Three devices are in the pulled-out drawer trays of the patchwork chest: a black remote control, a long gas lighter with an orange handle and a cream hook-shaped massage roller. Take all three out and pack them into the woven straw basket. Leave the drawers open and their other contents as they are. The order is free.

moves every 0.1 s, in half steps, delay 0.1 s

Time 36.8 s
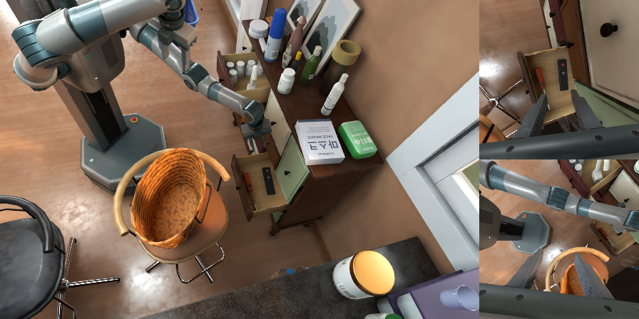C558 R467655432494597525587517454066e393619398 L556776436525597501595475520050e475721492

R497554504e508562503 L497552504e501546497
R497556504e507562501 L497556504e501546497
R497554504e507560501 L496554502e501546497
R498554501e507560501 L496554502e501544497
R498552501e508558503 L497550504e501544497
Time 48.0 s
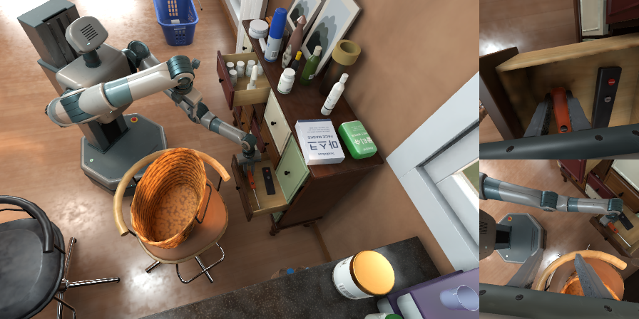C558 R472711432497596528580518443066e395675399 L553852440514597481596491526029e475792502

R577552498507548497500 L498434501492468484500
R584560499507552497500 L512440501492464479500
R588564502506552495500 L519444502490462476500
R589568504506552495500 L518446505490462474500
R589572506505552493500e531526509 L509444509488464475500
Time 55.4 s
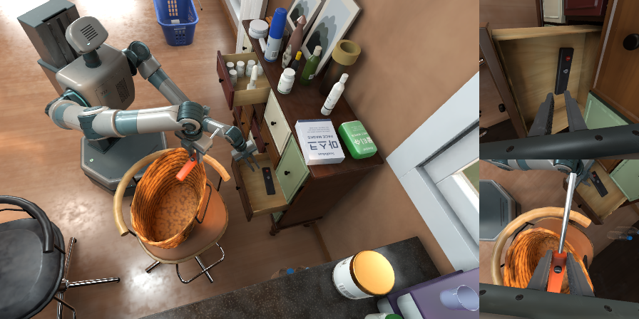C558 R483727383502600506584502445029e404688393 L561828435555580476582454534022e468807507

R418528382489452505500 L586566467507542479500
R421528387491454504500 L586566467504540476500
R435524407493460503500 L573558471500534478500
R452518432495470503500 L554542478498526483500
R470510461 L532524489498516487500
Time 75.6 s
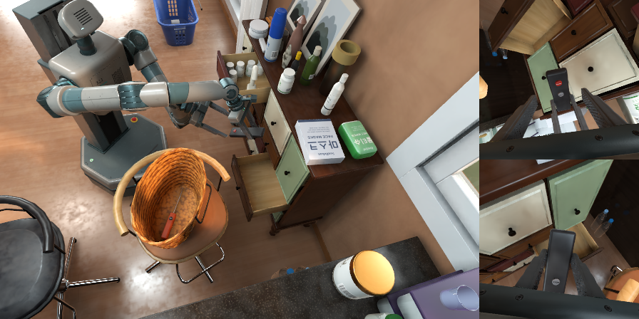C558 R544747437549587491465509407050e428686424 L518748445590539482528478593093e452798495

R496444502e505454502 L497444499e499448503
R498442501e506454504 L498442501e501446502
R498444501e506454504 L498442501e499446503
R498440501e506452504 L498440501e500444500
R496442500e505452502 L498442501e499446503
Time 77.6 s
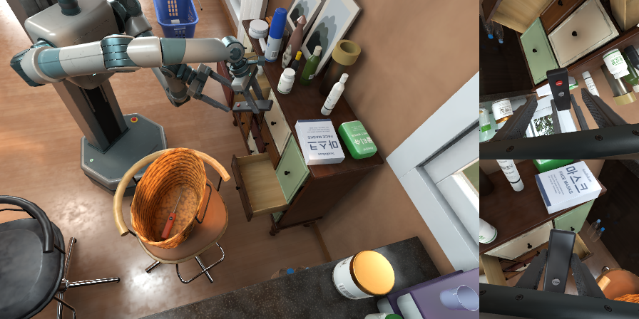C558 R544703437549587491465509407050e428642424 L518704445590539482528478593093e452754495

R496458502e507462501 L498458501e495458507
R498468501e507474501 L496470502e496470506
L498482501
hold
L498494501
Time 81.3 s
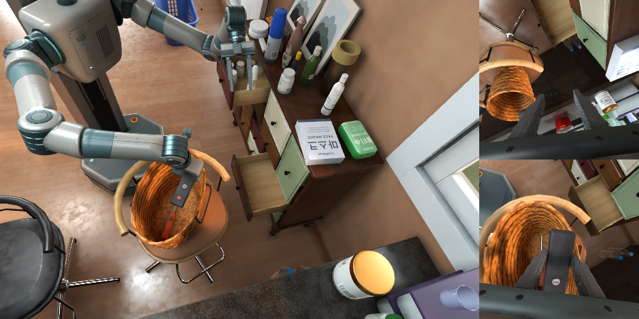C558 R480730367509597522594499466050e388658359 L525695448516571431598479501060e492716539

R472510474496482500500
hold
hold
hold
hold
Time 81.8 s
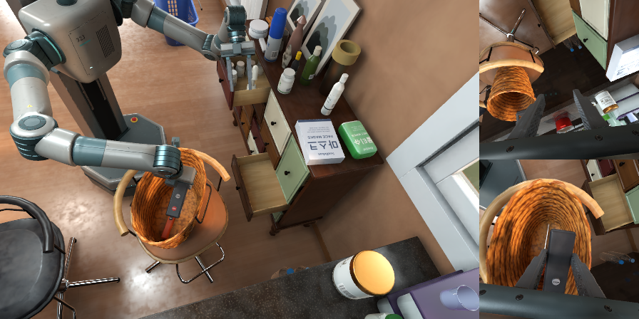C558 R474733361506598520598498479050e384659357 L525695448516571431598479500060e492716539

hold
hold
R499496503
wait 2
R497512504496500500500 L503502514505498502500e509484518
R494530505492500497500 L506506530511496504500e515470540
R491564509487502495500 L515514557517494507500e522454567
R489592510481502494500 L520520582520492510500e523442589
R489616510479502493500 L527526600523490511500e520438606
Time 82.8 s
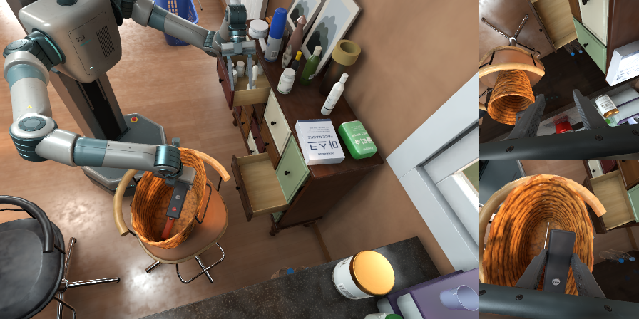C558 R473737361507598517598497478050e383660356 L526696452516574435598480501060e494712545

R489626510477502493500 L531530609524490513500e516434610
R491628509477502493500e514540502 L532532611523492511500e509436609
R493628508479502494500e521544507 L532532611521492512500e502448595
R496626506482502495500e527550509 L532532611520492510500e496466580
R497626504485502496500e528558513 L531534609519492511500e493472572
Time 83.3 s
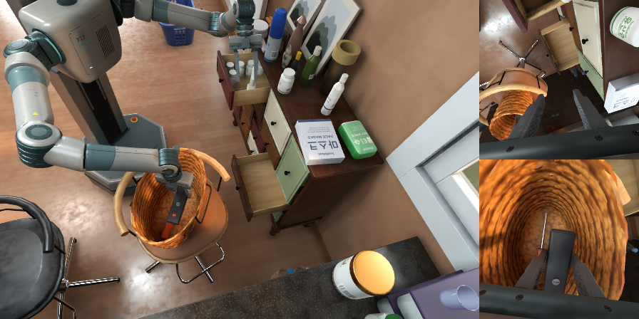C558 R472762363511599501597490478050e384667355 L532703472514585449599487505060e497700566

R501624502487502495500e532564516 L532534607518494509500e491472569
R503620501489500496500e533566517 L534532606517494507500e489474565
R503612501491500495500e532564520 L535532608517494507500
R503600501 L532532607515494508500
R502582499 L531532605518494509500e490474547
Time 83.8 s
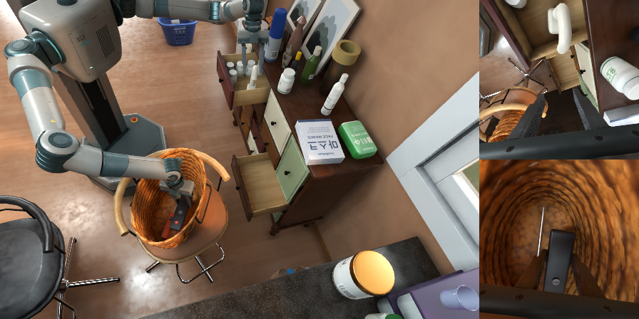C558 R472787363513599493597486478050e389679358 L540710494510591460599492508060e495695581

R502566499 L527530598519494511500e491470540
R500546500 L521520579518494509500e498464523
R498530501 L511510555515494508500e503472505
R497514499 L503504530512496506500e502482499
hold
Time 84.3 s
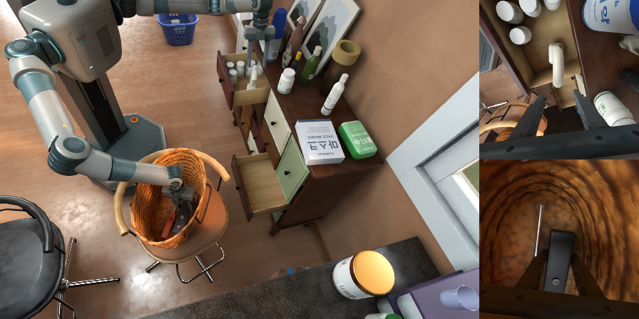C558 R473801363514599491596484478050e392687360 L545715511505596471599498511060e493689589

hold
R498498501
hold
hold
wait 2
R497498499
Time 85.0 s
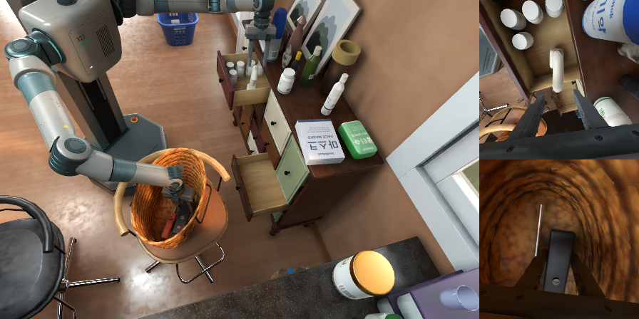C558 R473802363514599491596484478050e392688360 L546716513504597474599499512060e493688589

L496498497
hold
hold
R499496498
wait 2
R497498499500500500510 L497506504
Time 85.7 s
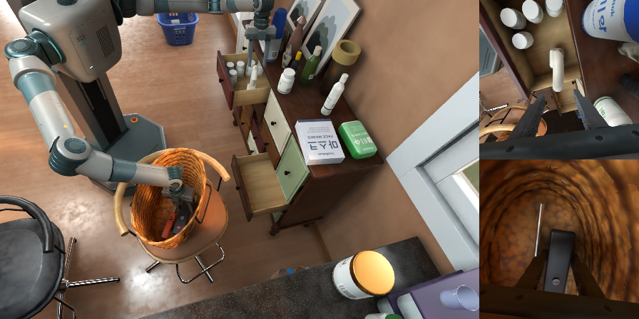C558 R473802363514599492596484478050e392688360 L546716513504597474599499512060e493688589

R498498501500500500509 L497516508
L495532513
L495548513
L496558511
R497496499 L495562504
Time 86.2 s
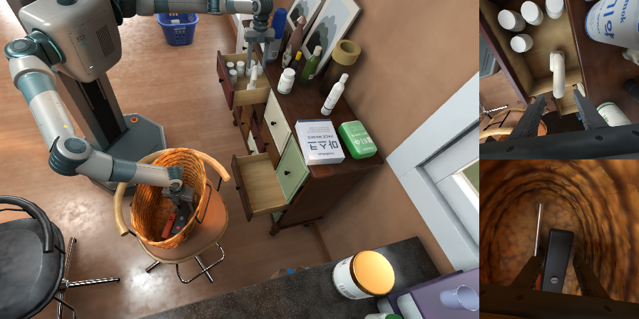C558 R473802363514599492596484478059e392688360 L545721514504597474599499512060e492690591

R496484500 L496552502
R492466502 L496538500
R490434503 L496520502
R486406503 L498508501500500500460
R486378498 L498502501500500500460
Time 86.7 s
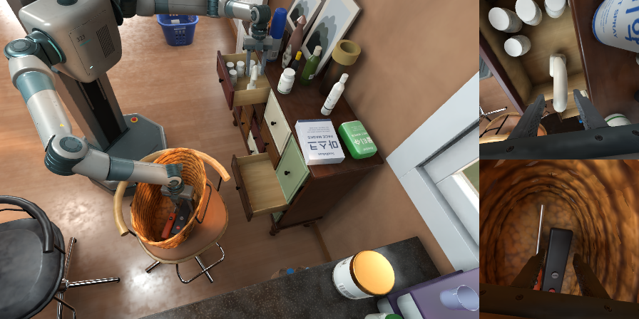C558 R472796363514599491596484478059e391685359 L545730515504597474599499512060e491695593

R484366494499500503500 L497500499500500500460
R485358492500500504500 L497498499500500500470
R485356492e476418492
R485356492502500504500
R485354492502500504500
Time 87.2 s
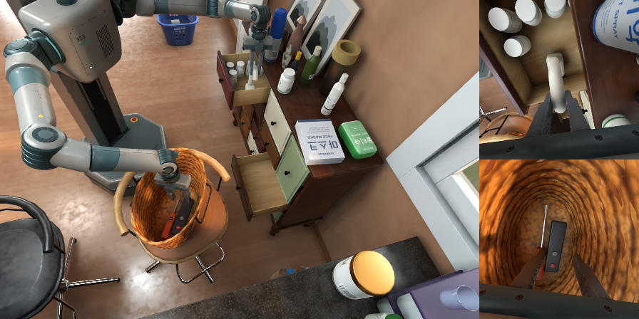C558 R470769362513599491597485478059e384670355 L545731515504597474599499512026e491695593

R484354490502500504500
R485354492502500504500
R484358490500500504500e483432506
R487364491500500504500e486436509
R488386493500500504500e492446511
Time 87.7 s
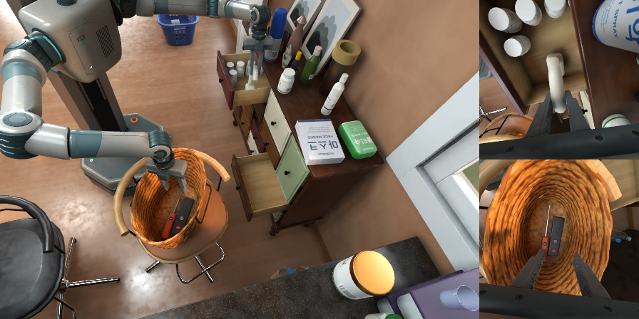C558 R467740360511599492597488478059e377655354 L545731515504597475599499512026e491695593

R491414495
R492448497
hold
hold
hold
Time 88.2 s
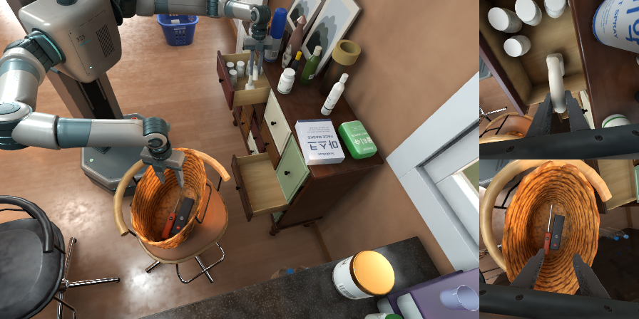C558 R466727359509599492597489478059e375647355 L545731515504597474599499512026e491695593

hold
R488494488 L497488499
R473490473498502501500 L493474499
R450480447495502504500 L482444495
R428474426494500505500 L466414490
R414468410492500506500 L455388484499500498500e510446493
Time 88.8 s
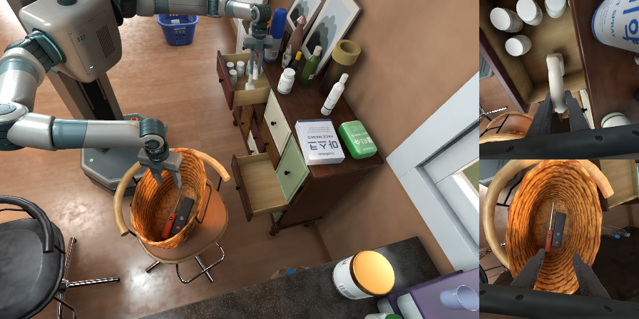C558 R463725356508599491597490478059e372647354 L545728515504597474599499512026e491694593

R406468403490500507500 L447376479e509428496
R405466401491502509500 L448370474500500496500e510412493
R405466401491502509500 L448372465500502496500
R407466401491502509500e434494488 L443382447499502494500e509410473
R409468404490500507500e439494489 L440396427497504495500e511410463
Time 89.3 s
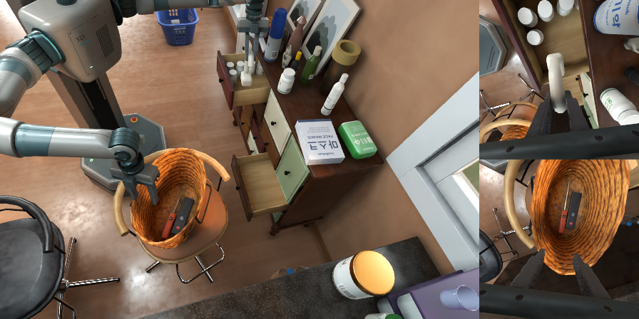C558 R445719337504599485597493478059e357645350 L536705511506596474599497512026e493680592

R423472419492500506500 L435422407498506496500e512418452
R441478442494500505500 L432448391498508496500e518446431
R466486466 L430474378499510498500e522468416
L432488373497512499500
R493496495 L433494370498512501500
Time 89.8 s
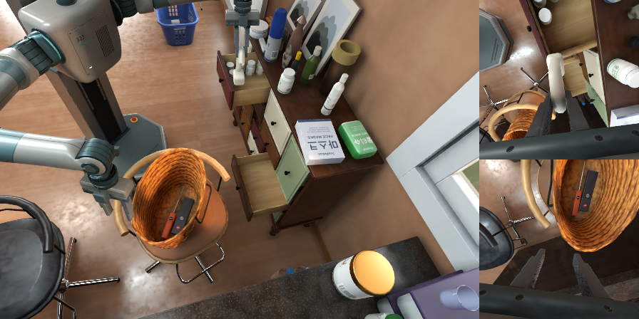C558 R431714322500598481597496478059e347645348 L523690492508596473599495508026e496667582

L432496373498512501500
L429496372497510499500
L429496372497510499500
L431496371497510499500e504486385
L432498373498510501500e500488385
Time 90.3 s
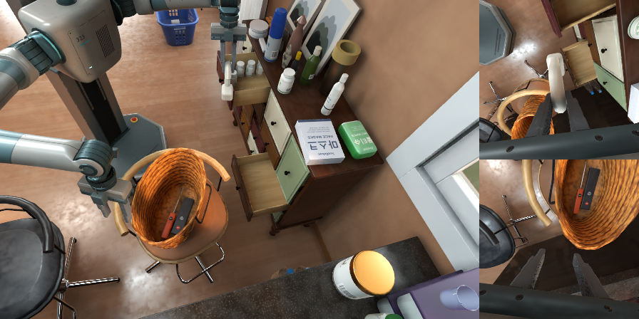C558 R430714321499598481597496478059e346644348 L509690466505596471600495501026e499664561

L432498373498510501500e494488383
L432498373496512502500e490492383
L430500374496512500500e484492381
L430500374496510500500e478492377
L430500374497510499500e472492378
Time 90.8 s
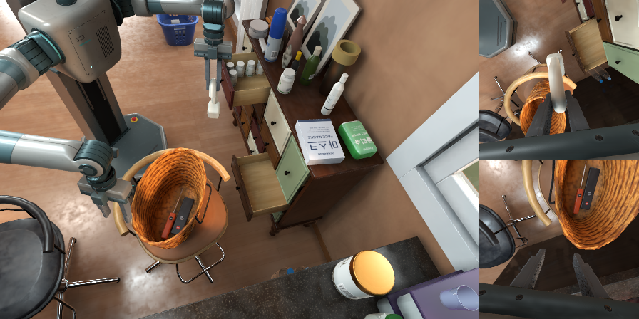C558 R430714321499598480597496478059e346645348 L496691440502595470600496493026e497662538

L430500374498510501500e466490379
L430502374498510501500
L430504374496510502500
L430504374496510502500
L431504376496510502500
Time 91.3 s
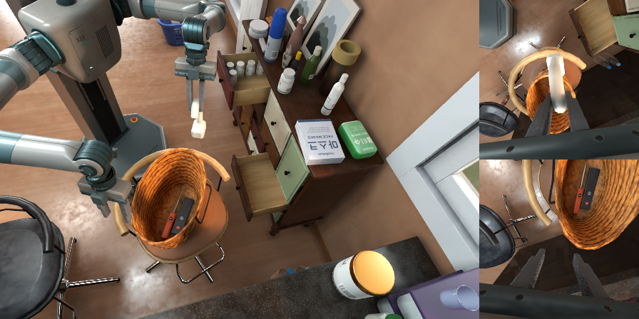C558 R430714321499598481597496478059e346645348 L482692414499595468599496486026e490660514

L431504376496510502500
L431504376496510502500
L431506376496510502500e418492386
L433506381496510500500e414490391
L446504402496508500500e421490407
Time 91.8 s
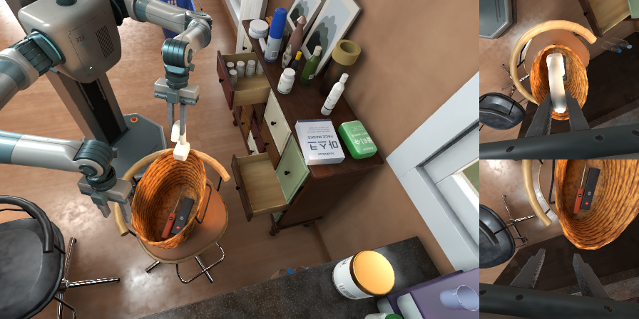C558 R430714321499598481597496478059e346644348 L468693388495594467598498479026e477659490

L459500429497506499500
L476498460
hold
hold
L499496503
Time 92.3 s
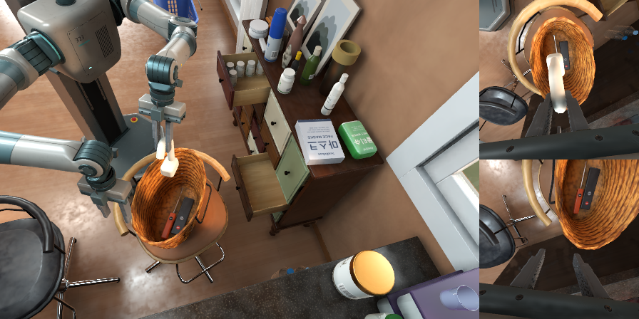C558 R430714321499598481597496478059e346644348 L459695374494594466597498475026e466658478

hold
hold
hold
hold
R500496504 L500494509
R501496506
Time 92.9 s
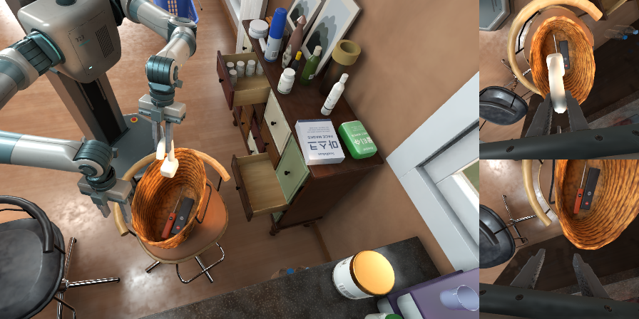C558 R430714321499598481597496478059e346644348 L460695373494594466597498475026e466658478

hold
hold
hold
L496512500
L491530495
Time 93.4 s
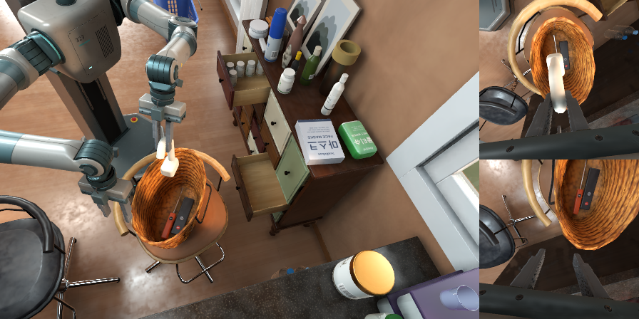C558 R430714322499598481597496478059e346644348 L460694374494594466597498475026e466658478

L485562487502500499500
L481588480
L477610476503500501500
L475622476503500501500e482568471
L478624477504500498500e478568477
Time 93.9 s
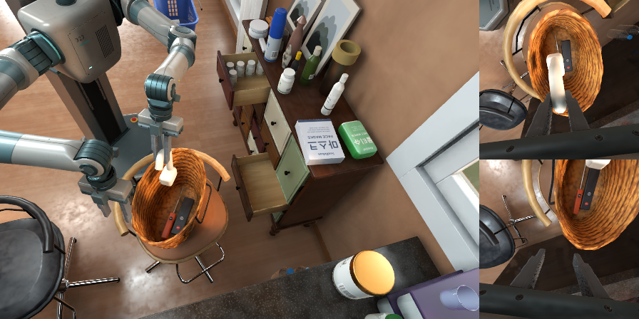C558 R430714322499598481597496478059e346644348 L457710370494594467597498475026e465666476

L479624484e481568478
R497496504 L483624488e481570480
L485622492502500499500e481574485
L489622496e483572488
L489620501e484572490
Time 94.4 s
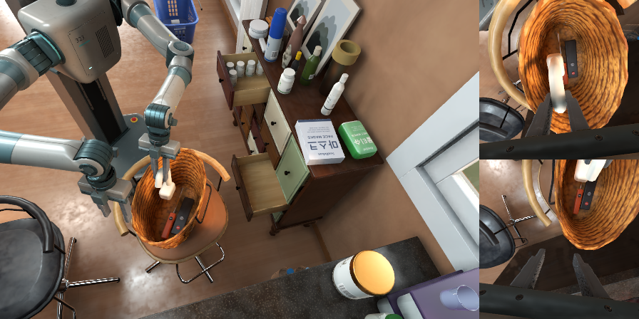C558 R430714322499598481597496478059e346644348 L453736366494595469597497475026e462680473

L493614503e485566492
L494604505
L495586507
L497566508
L496544506
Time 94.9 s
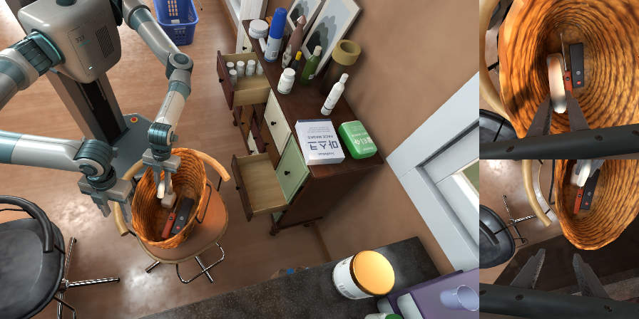C558 R430714322499598481597496478059e346644348 L452758366494595469597497475026e461693473

L498528505
hold
hold
hold
L498496505503500501500
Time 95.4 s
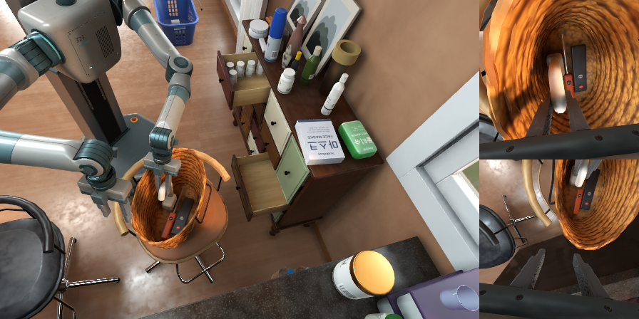C558 R430714322499598481597496478059e346644348 L452763366495595469597497475026e460697473

hold
hold
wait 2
L497498504500500500524
hold
hold
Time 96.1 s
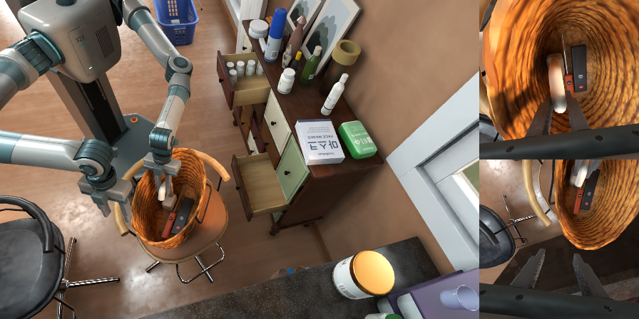C558 R430714322499598481597496478059e346644348 L452763366494595469597497475039e460697473

hold
L500492504
L500480509
L503456516
L505428524
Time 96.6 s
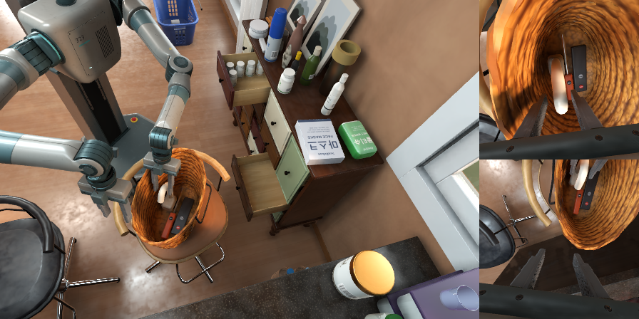C558 R430714322499598481597496478059e346644348 L452762367494595469597497475050e460697473

L510402529503500501500e524448513
L514384529504500500500e520432508
L519374531506500499500e515422504
L522370536510500497500e510414502
L523370547514500497500
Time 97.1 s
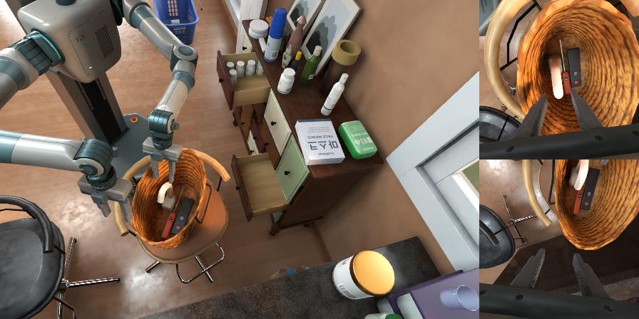C558 R430714322499598481597496478059e346644348 L455742372495596471597498475050e466686476

L522372558516500497500
L521378570520500495500
L518384578522500494500
L516400574520500495500
L513422563516498497500
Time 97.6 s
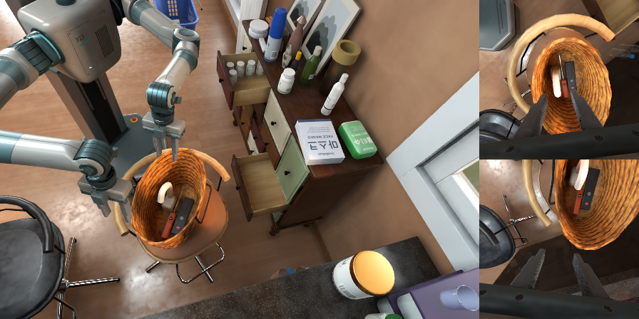C558 R430714322499598481597496478059e346644348 L459718383498598483597497475050e468670478

L508448543513500498500
L503470525
hold
hold
hold
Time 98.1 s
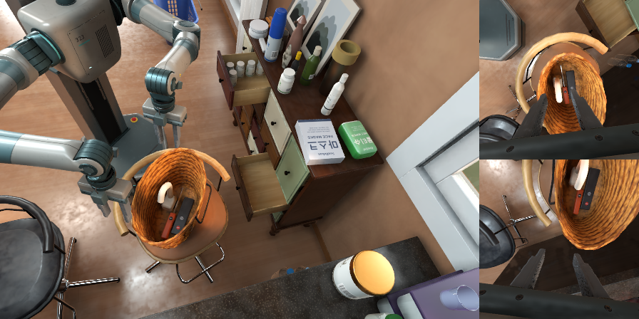C558 R430714322499598481597496478059e346644348 L461709390499599489597498475050e469662480

hold
hold
hold
hold
hold
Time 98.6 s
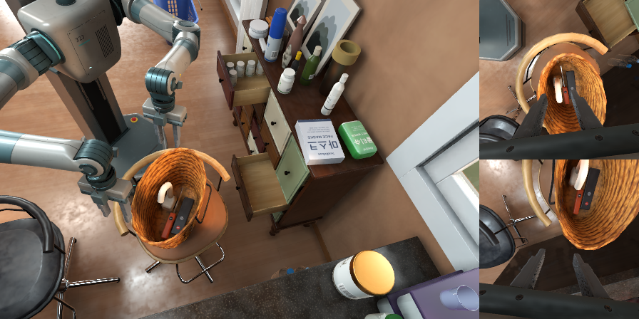C558 R430714322499598481597496478059e346644348 L461709390499599489597498475050e469662480

hold
hold
hold
hold
hold
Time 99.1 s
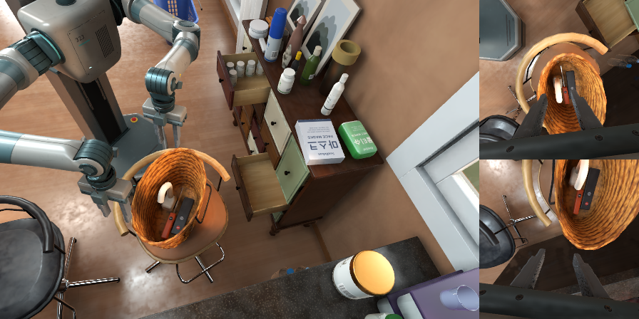C558 R430714322499598481597496478059e346644348 L461709390499599489597498475050e469662480

done
